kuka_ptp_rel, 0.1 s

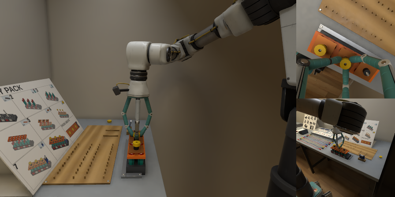R joints 49 65 -75 133 62 -85 157, 397 -254 94, 0 0 -100, 0 -100 0, 20, tips 0 -17 198, 14 8 199, -14 8 199. Torso joints 515. Base. Camera 404 304 351, -8 -98 -21, -100 7 5

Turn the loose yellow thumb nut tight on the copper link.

PTP_REL {A1 0.05, A2 0.03, A3 -0.06, A4 -0.01, A5 0.02, A6 0.06, A7 0.11}
GRIP(4.6)
